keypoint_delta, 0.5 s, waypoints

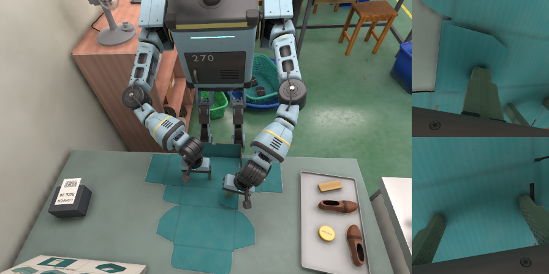R -119 925 498, 0 100 -1, -99 0 11, 90. L 6 914 406, -41 91 6, -90 -41 10, 0. Base. Camera 1280, -7 79 61, 100 9 0

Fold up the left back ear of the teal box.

R500510501505500501496500500 L499501499496499500504502499 B500500500
